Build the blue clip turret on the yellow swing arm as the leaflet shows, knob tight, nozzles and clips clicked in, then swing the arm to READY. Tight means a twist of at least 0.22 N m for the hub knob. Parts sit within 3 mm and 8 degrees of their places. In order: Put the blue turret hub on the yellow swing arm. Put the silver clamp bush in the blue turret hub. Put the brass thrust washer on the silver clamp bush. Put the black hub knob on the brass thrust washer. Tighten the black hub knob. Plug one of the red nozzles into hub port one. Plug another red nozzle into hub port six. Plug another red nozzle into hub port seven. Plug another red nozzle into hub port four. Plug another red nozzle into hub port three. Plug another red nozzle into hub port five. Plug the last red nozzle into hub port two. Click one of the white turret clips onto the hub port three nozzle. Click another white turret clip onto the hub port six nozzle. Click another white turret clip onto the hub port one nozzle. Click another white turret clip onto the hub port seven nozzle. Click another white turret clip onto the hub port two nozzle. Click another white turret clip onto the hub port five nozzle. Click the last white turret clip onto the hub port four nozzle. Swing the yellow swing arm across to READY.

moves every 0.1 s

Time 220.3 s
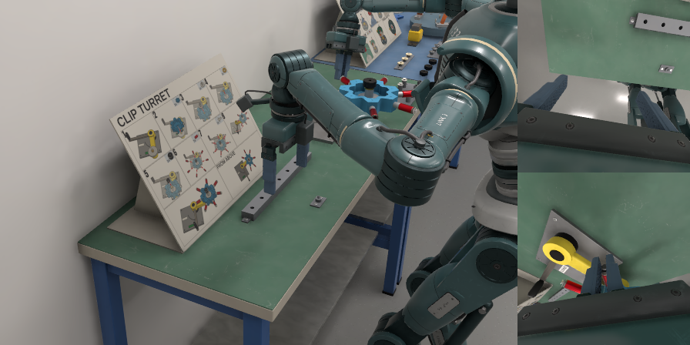C530 R560682692489593465588526540010e640624693 L513660514500600500554500584110e554620452

R500500500
hold
hold
R499500502
hold
R499499503
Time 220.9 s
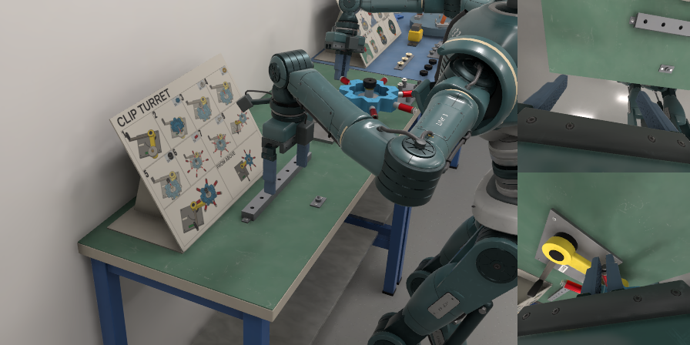C530 R560682692489593464588526540010e639624693 L513660514500600500554500584110e553620453

hold
hold
hold
R499499502500500501515 L500494504
L500489511500498499460
R500497503 L500488528500494498460
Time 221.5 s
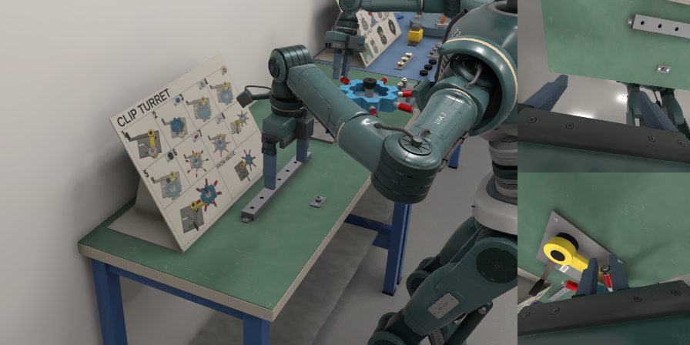C530 R560682693489593464588526540024e639624693 L513658516500600500553500585105e551619454

R500492506501500500500e498492501 L499489545499490497460
R501484513504501500500 L499493556499487496461
R505479519508501501500 L500497560500486496500
R515482520520500502500 L500500561500486496500
R523490519532499503500 L500502561500487496500
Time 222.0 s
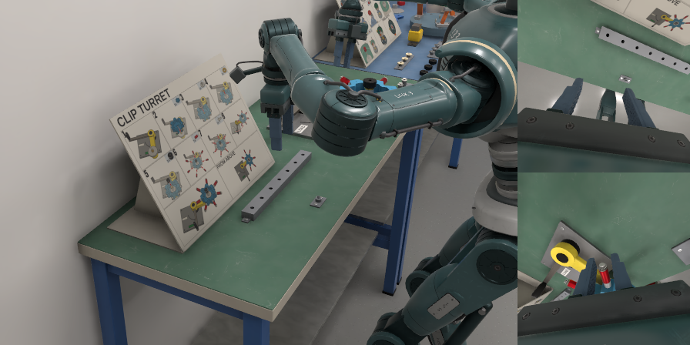C530 R563674700487597480588521543025e644619694 L512655545507600500532498595060e529609474

R526496517538499505500 L500504561500488496500
R527499515538500508500 L499505560500488496500
R528499512535500511500 L498506561500488497500
R530499510532500514500 L499506562500488497500e485495556
R532500508528501515500 L499507561500488497500e490495556
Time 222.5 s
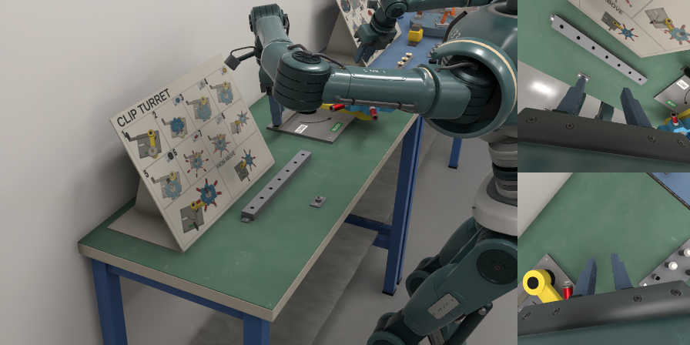C530 R578673708468584543586506551025e670618693 L511657579515599501509498600057e516605505

R533501506524501516500 L499508560501488497500e494500556
R534502504520500515500 L499509560501488497500e499502555
R535502504518499514500 L498509561500487497500
R535503504517498513500 L498510561500486497500
R533504502515496511500 L499513560500486496500
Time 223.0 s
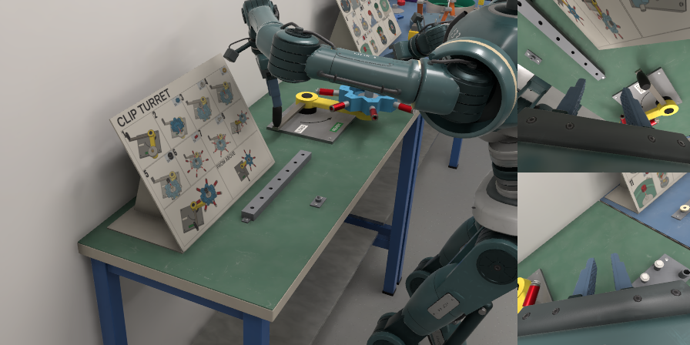C530 R596673710448551569583511555025e695619682 L510662612521598504485499599057e516607537

R530505501514493508500 L500517556501488497500
R528507502513490505500 L500519550501490498500
R527511502512488502500 L500518534500493499500
R523516502510488499500 L500515516500496500500
R514518502507490497500 L498509505
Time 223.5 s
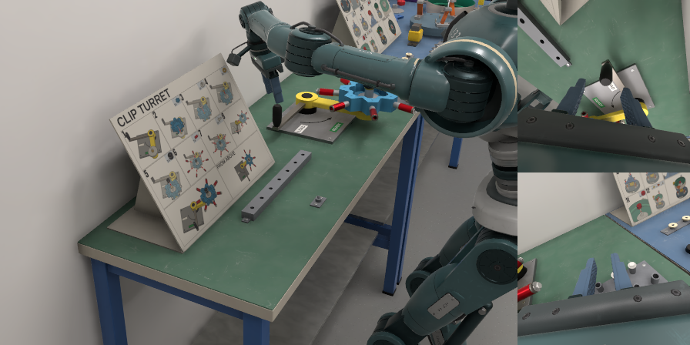C530 R611679711432531566571505571025e708616671 L511671634525597507469501595057e524614560

R505515503504494497500 L498503501
R500509503501498498500
hold
hold
L500500500
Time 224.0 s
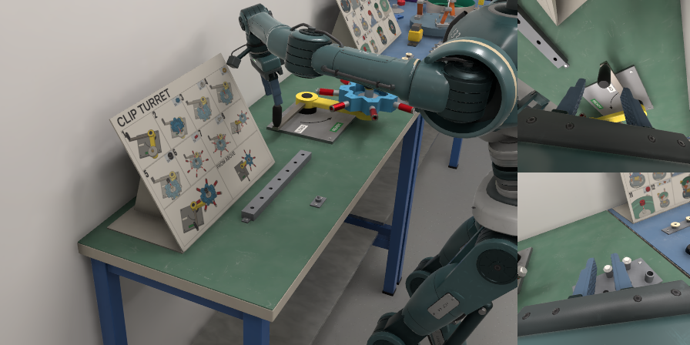C530 R613684712429531564567500574025e707616672 L511672634525597508469500595057e524614560

L500502500
R496505503 L502509501
R493510506 L504516502
R491514508 L505522503
R491515508 L505523502
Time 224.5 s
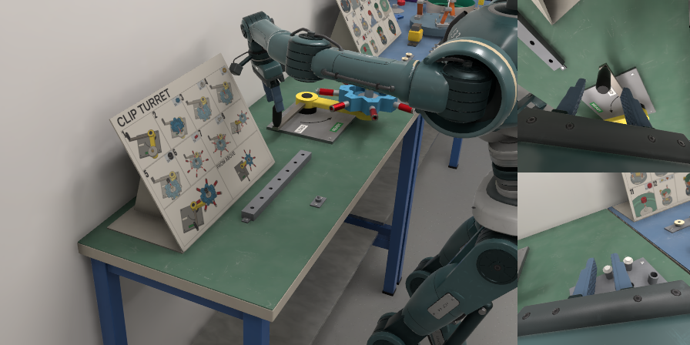C530 R610687714429531564567500574025e703618676 L512678635525597508469500595057e525618561

R493512506 L504518501
R496508504 L503511500
L502505500
hold
R500500500
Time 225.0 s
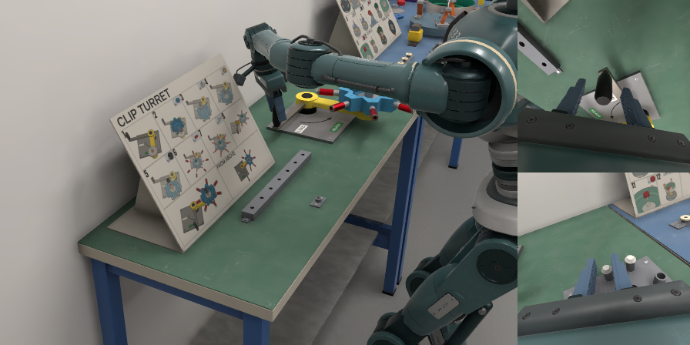C530 R608691716429531564567501574025e699620680 L514683635524597508469500595057e525621561

R500500500501500500476 L500500500501500500460
L500500500501500500460
L499500500500500500460
L500500500500500500460
L501500500500500500466
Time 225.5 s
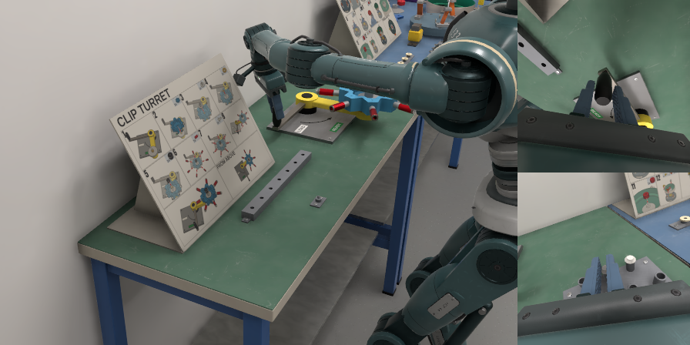C530 R608691716429530564567500574010e698620680 L514683635524597508469500595025e525621560

hold
hold
hold
R500496500
R499490500499499500500
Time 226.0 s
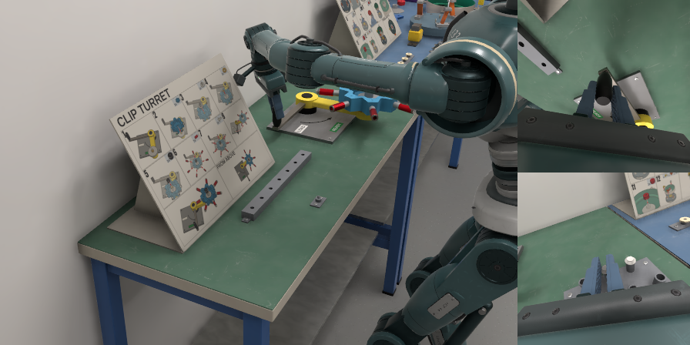C530 R608690716429531564567500574010e699619679 L514683635524597508469500595024e525620561

R496479498499498502500
R492469494498495504500
R482465485495486505500
R473467477492478504500
R475475477493478501500
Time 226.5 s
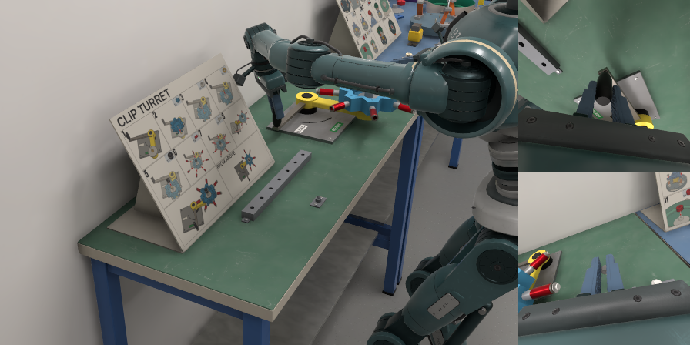C530 R599674709415531542547510588010e707616672 L514683635524597508469500595024e525621561

R481482479495481498500
R484486481496484497500
R482486477496482496500
R477483468496476493500
R475482460497472489500
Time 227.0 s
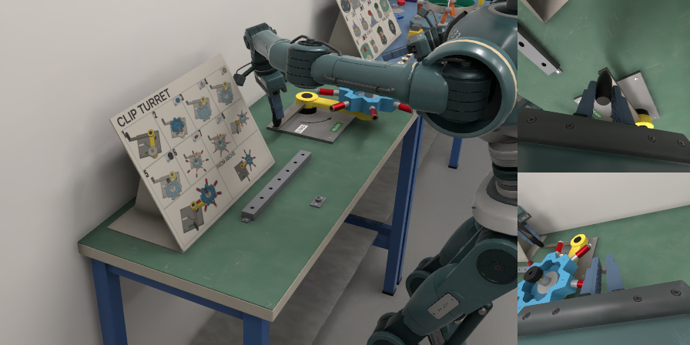C530 R589665695409542506512513598010e709622670 L514683635524597508469500595024e525621561

R477483456499471487500
R480487457503473485500
R485491462507475481500
R491496469512477478500
R496498476517478476500
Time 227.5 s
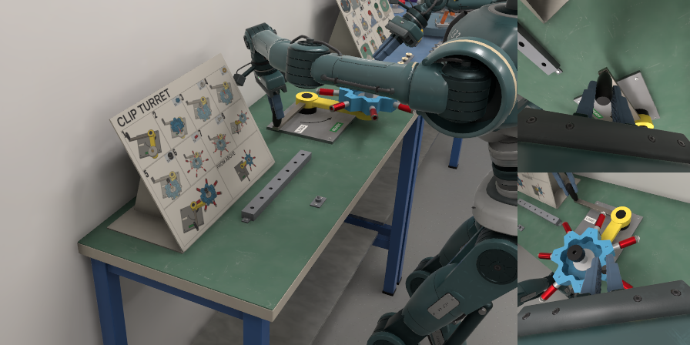C530 R582660675435572476468503595010e695619682 L514683635524597508469500595024e525620561

R498500479521478475500
R499500480522479475500e448484523
R499499480523480476500e442478519
R499499479524480476500e436477515
R498498476525479477500e430476509
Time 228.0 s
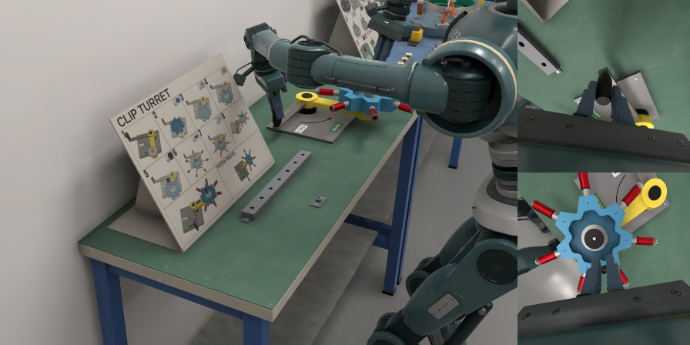C530 R581660664481598500432487572010e665610693 L514683635524597508469500595024e525621561

R497498472524479480500e428473500
R496498467523478483500e428469491
R495499462522476485500e426471482
R494501456518475489500e430478475
R495506448510475493500e439487473
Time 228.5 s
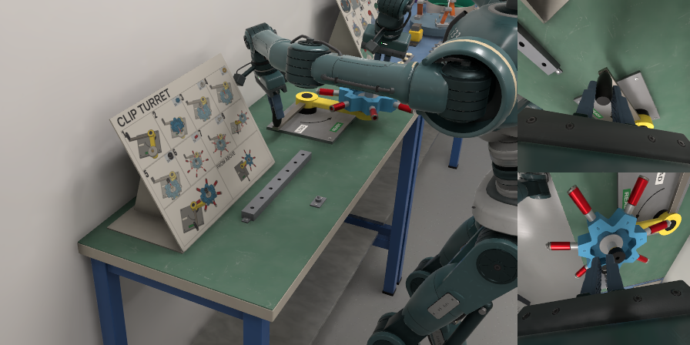C530 R579660643498593536405487529010e626595686 L514683635524597508469500595024e525620561

R497511444502476494500
R500518444497479493500
R501520454495486493500
R502518472495493494500
R502513487496498496500
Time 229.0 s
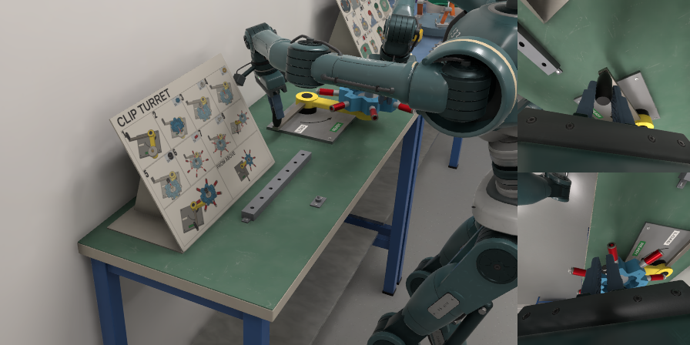C530 R580669621499595531400499502010e603598673 L514683635524597508469500595024e525620561

R501507496498500498500
hold
hold
R498503497 L499500501
R495508494501500500500 L498500501
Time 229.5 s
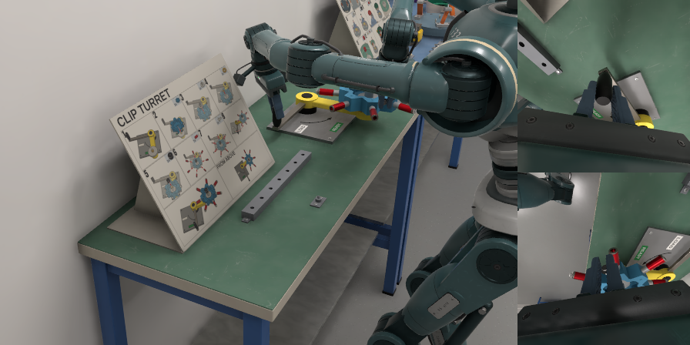C530 R579671619501595531400500502010e602599673 L514683635524597508469500595024e525620561

R490515490502500500500 L497500501
R488520488 L496500502
R491521492501501500500
R494520498
R497515502
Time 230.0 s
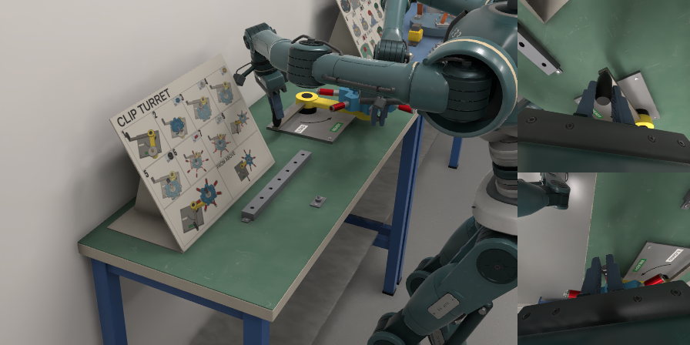C530 R575681615501594533400500503010e594605666 L514683635525597508469500595024e525621561

R499509503
R500504506
R500502509
R500501510
R500500510
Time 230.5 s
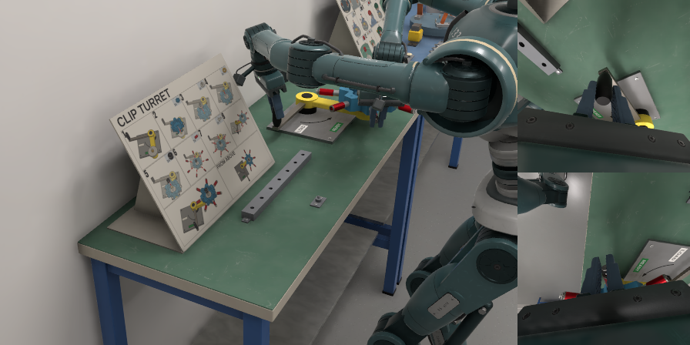C530 R575682619501595532400500503010e596607669 L514683635525597508469500595024e525621561

R500500510
R500500509
R499500510
R499501512
R500501512
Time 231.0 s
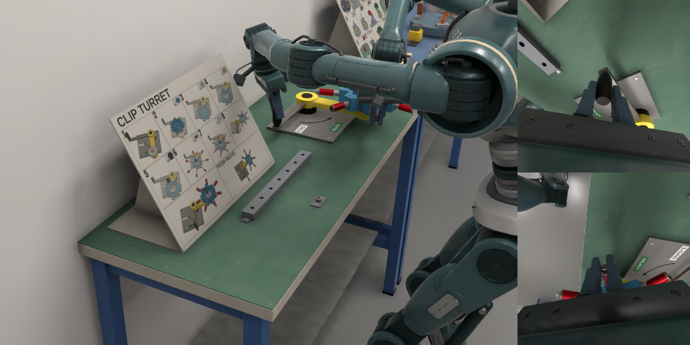C530 R575682621501595530400500503010e599606672 L514683635525597508469500595024e525621562

R500501509
R499501506
R499501503e496495495
R499501501e495496494
R499501499
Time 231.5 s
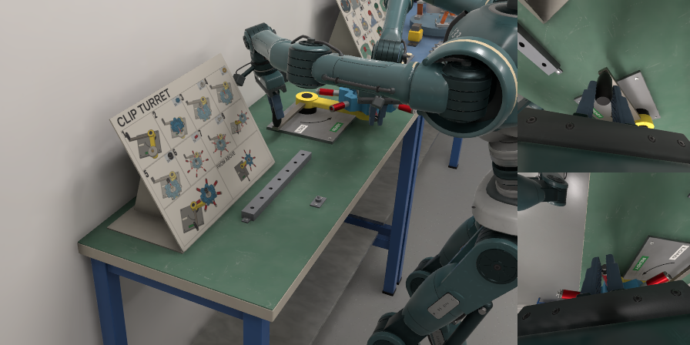C530 R575682621501595532400500503010e598605671 L514683635525597508469500595024e525621561

hold
hold
hold
R499500499500500500515
hold
hold
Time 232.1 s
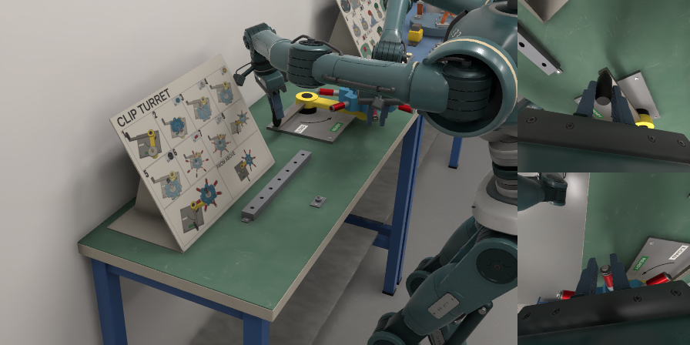C530 R575682620501594533400500503025e597605670 L514683635525597508469500595024e525621561

R500500501
R500498500
R499496497
R499489493499499500500
R498480490498499502500
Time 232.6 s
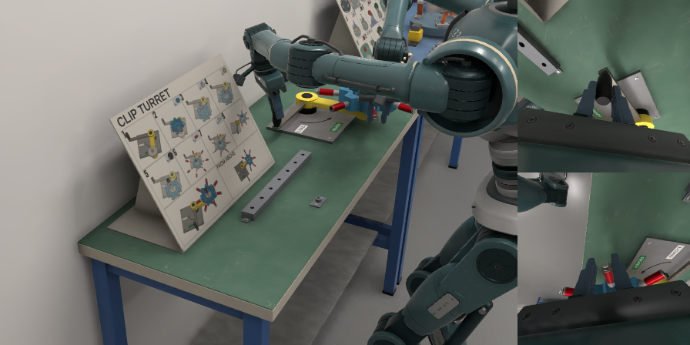C530 R575678618500595532400499502025e597604669 L514683635525597508469500595024e525621561

R498473498493502506500
R500471516486509510500
R501473530479515512500
R502478533475519513500
R503482532473521513500
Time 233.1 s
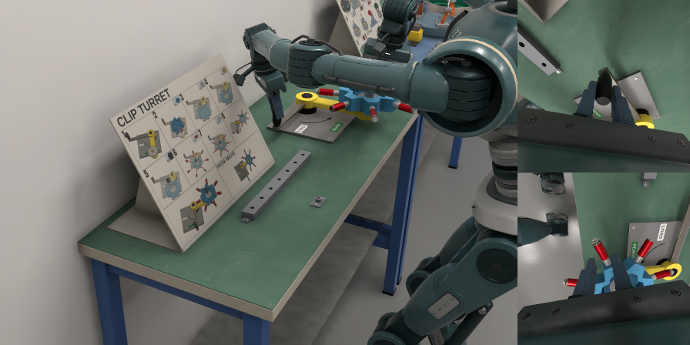C530 R576664629484599500406485529025e624603688 L514683635525596508469500595024e525621561

R503486530474522513500
R502488530474523514500
R502488531475523516500
R504489533476524516500
R505490534477524516500
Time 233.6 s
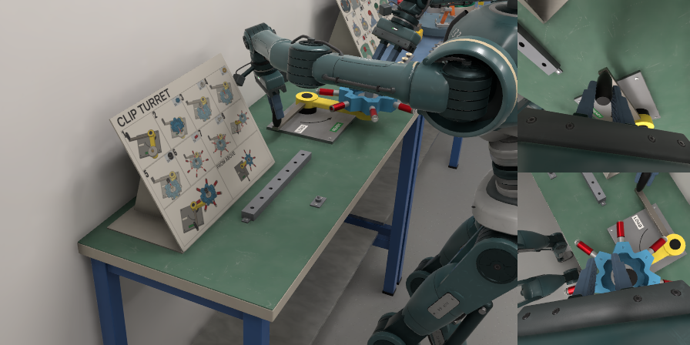C530 R577657645451581469433487573025e669615693 L514683635525596508469500595024e525621561

R506491537478525518500
R508493540480526518500
R511495543482527518500
R514497547485528518500e548504465 Le502499501
R519500551489528516500e539504466
